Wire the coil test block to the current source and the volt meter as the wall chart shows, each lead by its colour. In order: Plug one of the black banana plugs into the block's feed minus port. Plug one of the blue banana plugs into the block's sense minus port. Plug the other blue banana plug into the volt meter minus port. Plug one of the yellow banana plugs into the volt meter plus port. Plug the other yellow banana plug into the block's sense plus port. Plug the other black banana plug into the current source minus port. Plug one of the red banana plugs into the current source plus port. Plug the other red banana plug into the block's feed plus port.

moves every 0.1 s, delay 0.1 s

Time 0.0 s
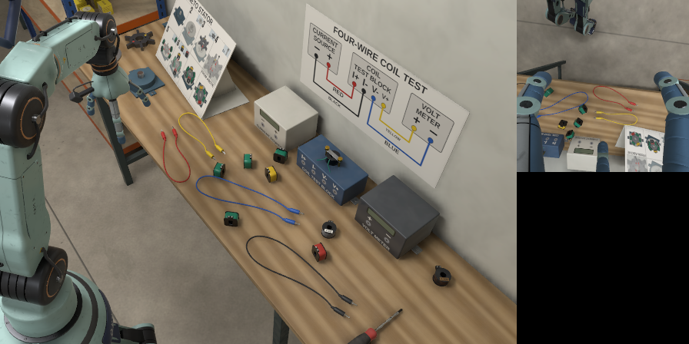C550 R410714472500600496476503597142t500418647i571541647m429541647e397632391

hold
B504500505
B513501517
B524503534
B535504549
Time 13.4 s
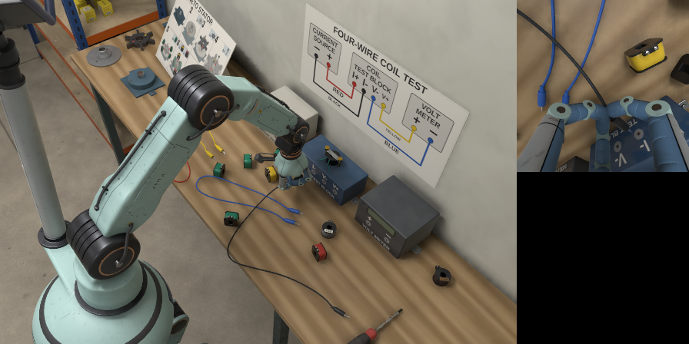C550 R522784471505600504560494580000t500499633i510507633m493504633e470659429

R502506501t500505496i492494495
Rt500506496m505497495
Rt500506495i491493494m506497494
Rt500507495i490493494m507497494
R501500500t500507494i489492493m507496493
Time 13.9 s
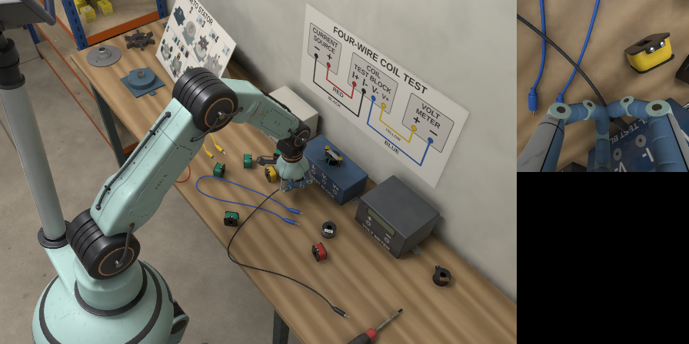C550 R523786472505600504560494580000t500499633i510507633m493504633e472662430

R502499501500499499500t500508494m508496493
R503499502t500508493i488491492m509495492
R504499503t500509493i487491491m509495491
R504499503501499500500t500509492i487491490m510495490
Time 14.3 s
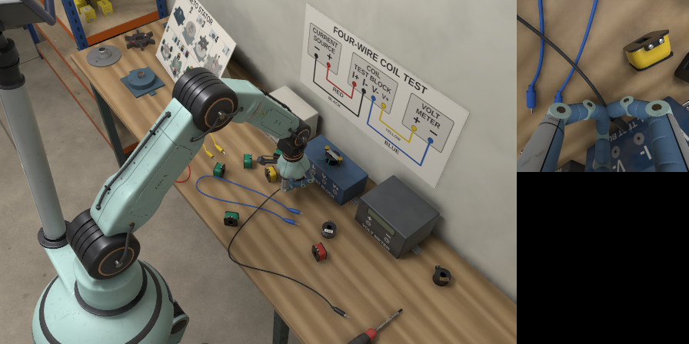C550 R524786472506600504559493581000t500499633i510507633m493504633e472662430

R504499503t500510492i486490490m511494490
R503499503i485490489
R503499503500500499500t500511491m512493489
R504499503i484489488m513493488
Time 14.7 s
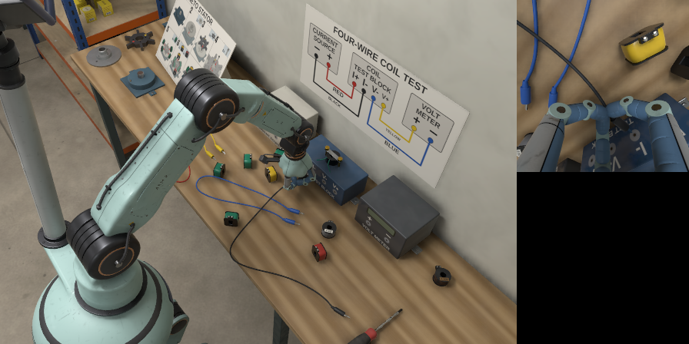C550 R526785474506600505558492581000t500500633i510507633m493504633e473663431

R504499503t500512490i484489487
R503500502i483489487m514492487
R504502502t500513489i483488486m514492486
R504502502m515492486
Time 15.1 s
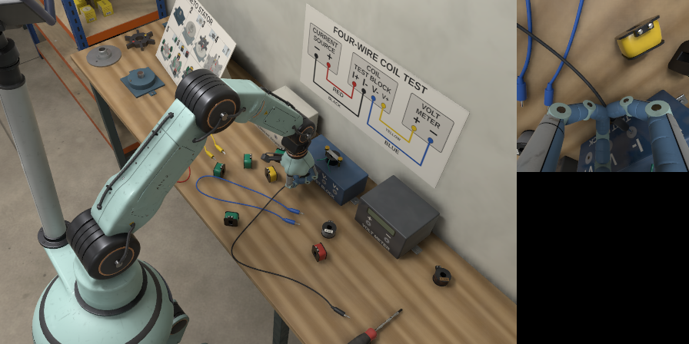C550 R527785475507600505558492581000t500500633i510507633m493504633e473663431

R504502501
R504502501
R504502502
R504501503501501500500
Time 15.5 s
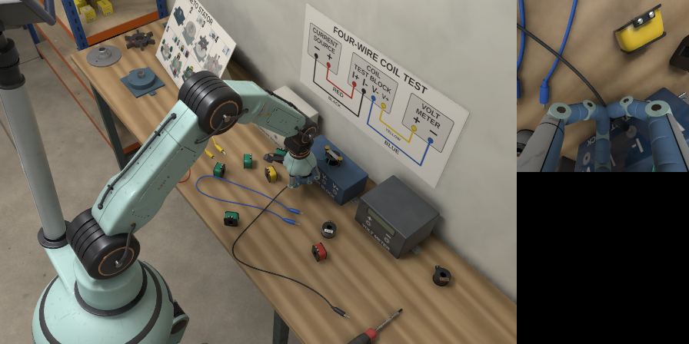C550 R529786475507600505558492581000t500500633i510507633m493504633e474665432

R503500503501506500500t500512490i484489487m513493487
R503499504502513500500t500509493i487491491m510495491
R503499504502516500500t500508494i488491492m509495492
R504499504502515499500t500506495i491493494m506497494
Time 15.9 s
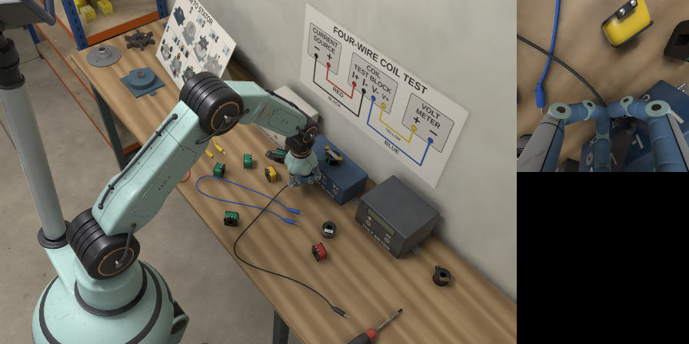C550 R530786476508600506568491573000t500499633i510507633m493504633e475666432

R507499506502510499500t500504497i494495497m503499497
R511499509i493495496m504499496
R514498510t500506496
R514499510t500508495i491496494m506498495
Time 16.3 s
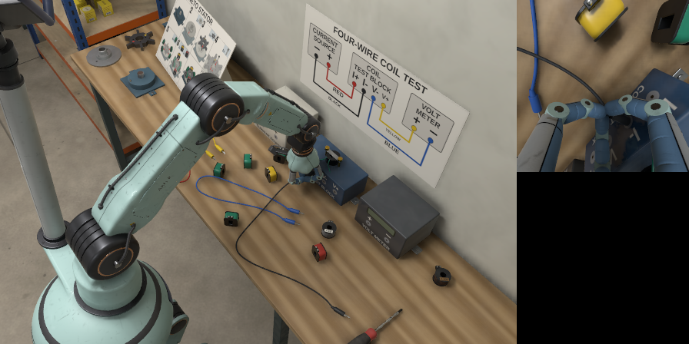C550 R532786478509599507576489565000t500497634i511505634m492503633e475667433

R512499509t500511493i490497493
Rt500513492i489498493m507498494
Rt500514491m508498493
Rt500515491i488498492m509498493
hold
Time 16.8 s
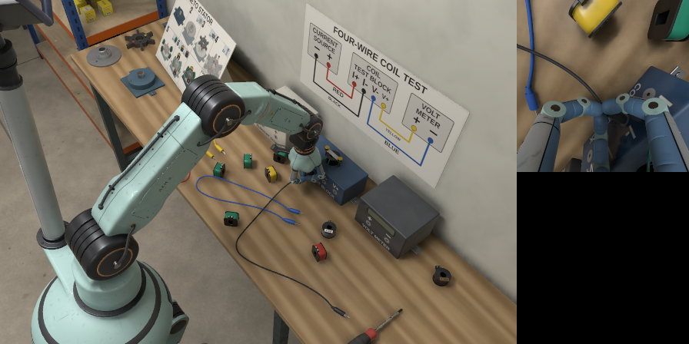C550 R533786479508599506576490565002t500492636i511501633m492501632e476668433

R505500504t500517490i487497491m510498492
R502500501t500517489i486497490m511497491
R500500500
R500500499t500516489i486495489m512496491
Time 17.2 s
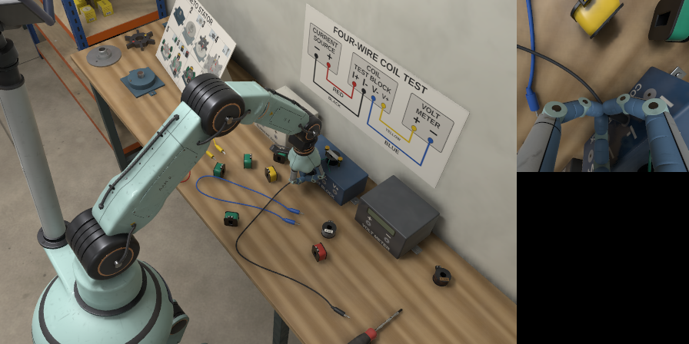C550 R533786479509599507576489564001t500494636i511503634m492503632e475667433

R500500500t500510492i489497492m508497493
Rt500499495i496500496m501501497
Rt500492497i501503499m496503500
Rt500491498i501504500
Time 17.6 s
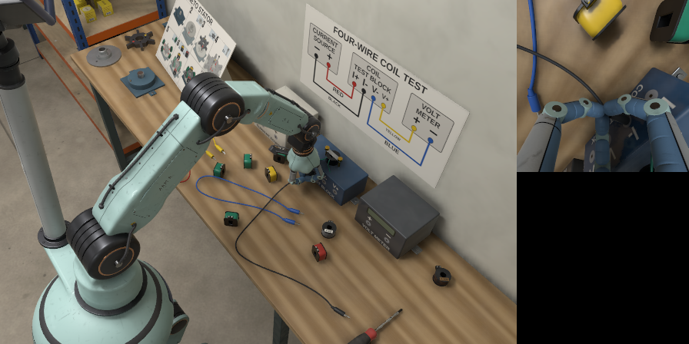C550 R532786478509599507576489564002t500493634i511503632m492504631e475667433

Rt500492499
Rt500494500i500504500
Rt500497500
R500499500i502503500m498501501
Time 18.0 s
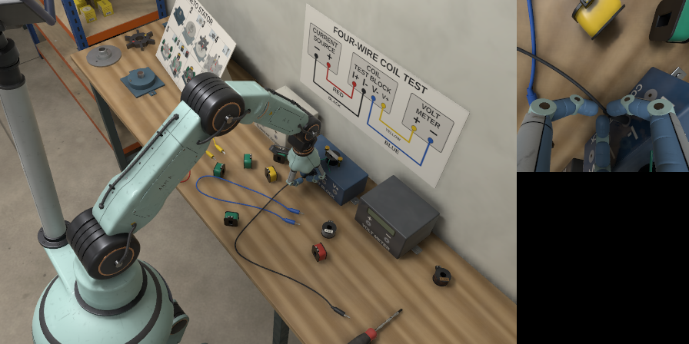C550 R533786478509599507576489564012t500485632i512507633m488506632e475667433

R499495499t500501501i502502500
R497490497m499501500
R493482491500502501500t500501500i500499500
R489477484499506501500
